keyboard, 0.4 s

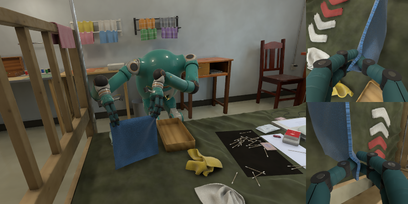R -202 344 736, 34 74 -58, 26 -67 -70, 0, tips 0 -9 147, 12 7 148, -12 6 148. L -20 347 819, -19 76 -63, -59 42 68, 0, tips 0 6 146, 12 -6 147, -12 -8 148. Base. Camera 597, -2 32 95, 100 6 0

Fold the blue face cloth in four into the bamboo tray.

R> d1 r1 L> r1 w1
